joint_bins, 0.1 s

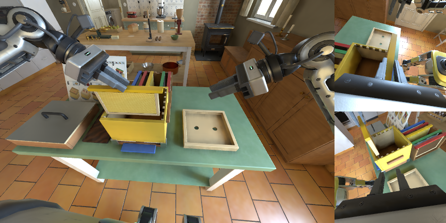R joints 52 41 -31 112 -85 83 -24, 435 -90 300, 13 75 -64, 99 -17 0, 32. L joints 65 72 -47 114 -55 74 -44, 390 191 326, 8 -75 -65, -100 -10 -1, 20. Torso joints 440. Base. Head 9 46. Camera 120 12 514, 69 11 -72, 16 -99 0

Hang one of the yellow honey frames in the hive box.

128 128 128 128 128 128 128 75 116 134 126 134 123 114 116 0 128 128 128 128 128 128
